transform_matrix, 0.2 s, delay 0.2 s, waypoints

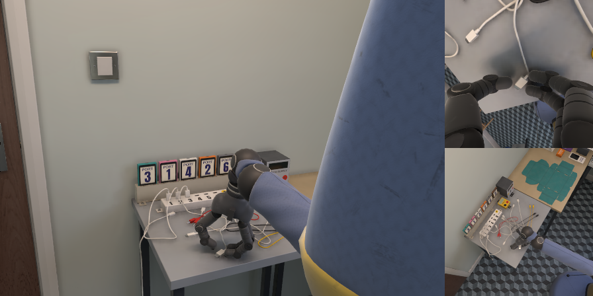R 681 -285 12, 17 14 -98, -77 -59 -22, 26, tips 0 -23 158, 15 27 160, -15 23 160. Base. Camera 47 349 602, 67 -67 -31, -70 -72 4
matrix: 0.612 -0.773 0.166 0.681 -0.791 -0.595 0.144 -0.285 -0.013 -0.220 -0.975 0.012; gripper: 0.026; thumb: 0.000 -0.023 0.158; index: 0.015 0.027 0.160; middle: -0.015 0.023 0.160
base: 0.000 0.000 0.000

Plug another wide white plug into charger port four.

matrix: 0.611 -0.782 0.121 0.681 -0.791 -0.603 0.102 -0.285 -0.007 -0.158 -0.987 0.023; gripper: 0.022; index: 0.015 0.021 0.161; middle: -0.015 0.022 0.160
base: 0.000 0.000 -0.001
